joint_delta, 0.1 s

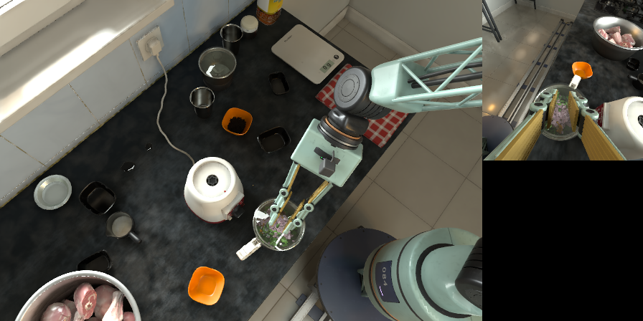R joints 42 13 133 53 55 40, 519 -142 192, 37 54 -76, 84 -54 3, 25. Torso joints 21. Base. Camera 654 7 966, -5 -36 -93, -100 3 4

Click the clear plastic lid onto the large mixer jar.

R491512495487494523486 B500500500
